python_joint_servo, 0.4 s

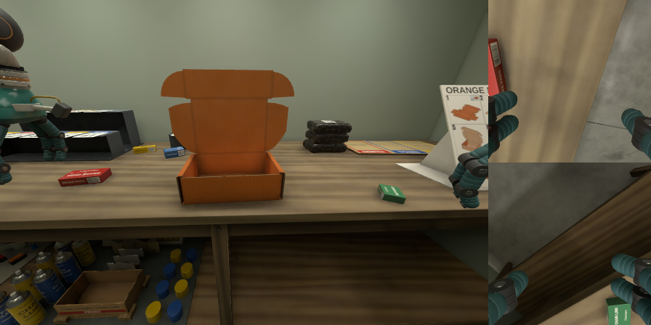R joints 67 100 -63 130 85 -73 -6, 355 -370 926, 12 -7 -99, 56 83 1, 71, tips 0 -45 146, 12 44 147, -12 44 147. L joints 77 72 -63 80 83 -91 34, 522 421 926, -1 15 -99, -99 -16 -1, 89, tips 0 54 145, 12 -52 146, -12 -53 147. Torso joints 468. Base. Head -2 23. Camera 194 -4 1056, 93 -4 -38, -4 -100 0
right.servo_j([1.161, 1.750, -1.100, 2.268, 1.488, -1.269, -0.103])
right.gripper.move(0.071)
right.move_thumb(0.000, -0.045, 0.146)
right.move_index(0.012, 0.044, 0.147)
right.move_middle(-0.012, 0.044, 0.147)
left.servo_j([1.344, 1.255, -1.101, 1.397, 1.450, -1.595, 0.600])
left.gripper.move(0.089)
left.move_thumb(0.000, 0.054, 0.145)
left.move_index(0.012, -0.052, 0.146)
left.move_middle(-0.012, -0.053, 0.147)
torso.move(0.468)
base.move(0.000, 0.000, 0.000)
head.move(-0.041, 0.393)

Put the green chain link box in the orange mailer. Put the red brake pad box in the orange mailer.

right.servo_j([1.162, 1.752, -1.100, 2.272, 1.489, -1.269, -0.100])
right.gripper.move(0.072)
right.move_middle(-0.012, 0.045, 0.147)
left.servo_j([1.342, 1.259, -1.100, 1.403, 1.452, -1.595, 0.602])
left.gripper.move(0.090)
left.move_thumb(0.000, 0.054, 0.146)
left.move_index(0.012, -0.053, 0.147)
base.move(0.092, -0.010, 0.017)
